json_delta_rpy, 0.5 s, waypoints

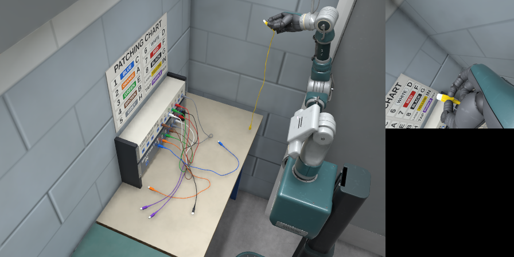R 341 -480 647, 82 48 -32, 41 -88 -26, 0, tips 18 35 106, 18 56 109, 6 45 63, -10 43 56, -22 42 51. Base. Camera 146 774 1345, 25 -65 -72, -92 -39 4

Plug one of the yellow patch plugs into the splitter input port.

{"arm": {"thumb": {"thumb_x": 0.4, "thumb_y": 6.8, "thumb_z": -3.1}, "index": {"index_x": 1.1, "index_y": -7.0, "index_z": -3.6}, "middle": {"middle_x": 0.0, "middle_y": -0.2, "middle_z": 0.4}, "ring": {"ring_x": -0.5, "ring_y": -0.2, "ring_z": 0.5}, "little": {"little_x": 0.7, "little_y": -0.8, "little_z": 0.7}}, "base": {"forward": 0.1, "left": 0.0, "turn_left": 0.0}}
